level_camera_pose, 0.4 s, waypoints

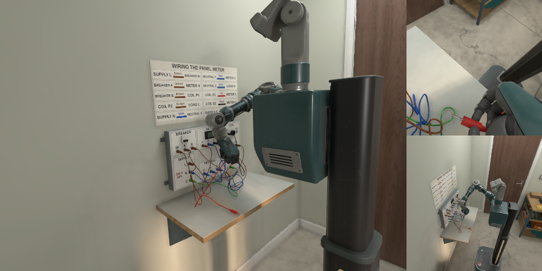R 101 283 963, -19 87 45, 76 42 -49, 0, tips 16 35 106, 19 56 109, 7 46 62, -10 43 55, -22 42 50. Base. Camera 474, -1 15 99, 100 6 0
R525571491481587545576542451000t500500500i500500500m500500500r500500500l500500500 B500500500

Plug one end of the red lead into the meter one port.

R530564509466586538590541489000t505523484i505477482r500499499
